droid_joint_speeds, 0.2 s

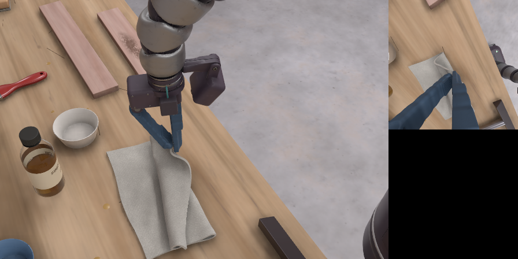R joints 24 17 20 17 -29 20 -110, 417 -423 67, -5 2 -100, -93 35 5, 0. Torso joints 284. Camera 668 127 783, -32 -59 -74, -88 47 1

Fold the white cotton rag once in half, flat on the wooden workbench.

[-0.03, -0.01, 0.04, 0.00, 0.07, -0.10, 0.55, 1.00, 0.000]
